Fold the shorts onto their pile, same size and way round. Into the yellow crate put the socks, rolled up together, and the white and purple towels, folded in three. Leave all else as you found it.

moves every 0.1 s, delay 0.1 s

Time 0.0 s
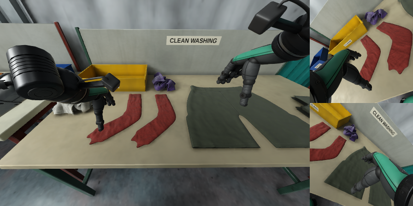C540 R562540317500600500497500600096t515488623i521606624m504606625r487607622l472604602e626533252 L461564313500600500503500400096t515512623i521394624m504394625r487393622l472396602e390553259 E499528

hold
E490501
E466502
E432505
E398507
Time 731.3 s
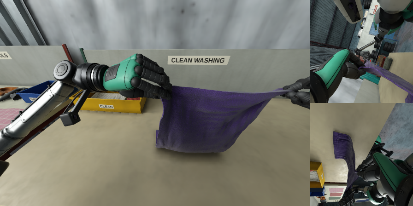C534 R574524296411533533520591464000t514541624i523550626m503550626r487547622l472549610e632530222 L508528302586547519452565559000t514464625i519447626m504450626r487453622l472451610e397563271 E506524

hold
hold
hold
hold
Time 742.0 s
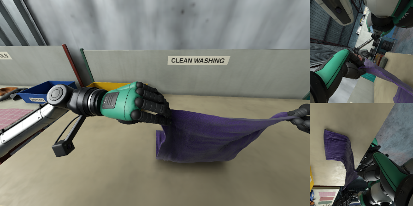C534 R573533287410535525525590464000t514541624i523550626m503550626r487547622l472549610e632532213 L508539293584550521447565555000t514464625i519447626m504450626r487453622l472451610e390563261 E506524

R501500517498504499500 L502499517497497503500
R502501522498505499500 L503500522496497503500
R502502526498506499500 L503500526496496504500
R502504527497507498500 L503501528496496504500
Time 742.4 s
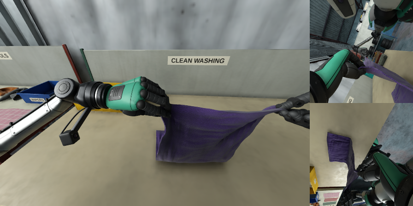C534 R574533295412536529524589460000t514541624i523550626m503550626r487547622l472549610e632532219 L508540300581555522443565550000t514464625i519447626m504450626r487453622l472451610e392562264 E506524

R501504527497507498500 L503501528495495504500e507493514
R501505527497507498500 L503502527495495504500e507492513
R502506526497507499500 L503503526495495505500e507493513
R502507524497507499500e497496516 L503503525496495504500e508494512
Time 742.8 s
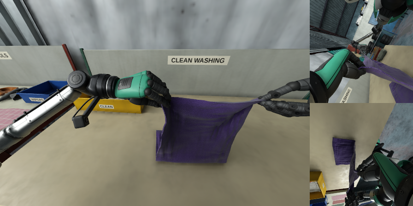C534 R575535306416540536522586454000t514541624i523550626m503550626r487547622l472549610e631532228 L509540312576561522436565542000t514464625i519447626m504450626r487453622l472451610e395560270 E506524

R502508523497507498500 L503504523496495504500
R501507522497506498500 L503503522496494504500
R501510520496505498500 L502506521495494504500
R501512520496504498500 L502509521495493503500
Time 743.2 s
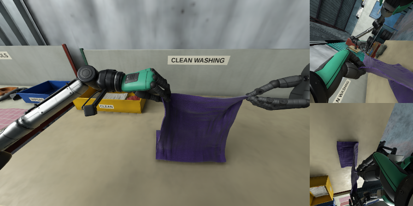C534 R576539316420544540519583448000t514541624i523550626m503550626r487547622l472549610e629530235 L510542322571567524430563533000t514464625i519447626m504450626r487453622l472451610e398558275 E506524

R501514520495504499500 L502513520495493503500
R501517520495504499500 L503515519495493503500
R502519518495504498500 L503518519495494503500
R502521518496504498500 L502520518496493502500
